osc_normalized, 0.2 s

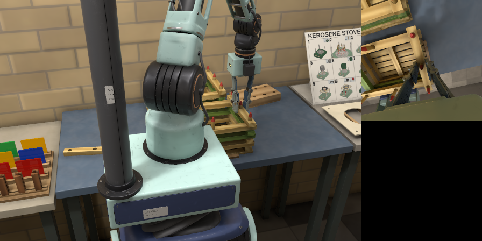R 372 -299 134, -1 0 -100, 1 -100 0, 23. Base. Camera -652 138 726, 84 -19 -51, -22 -98 -1

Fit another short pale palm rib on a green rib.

[-0.001, 0.001, -0.003, 0.000, 0.000, -0.014, 0.46, 0.000, 0.000, 0.000]
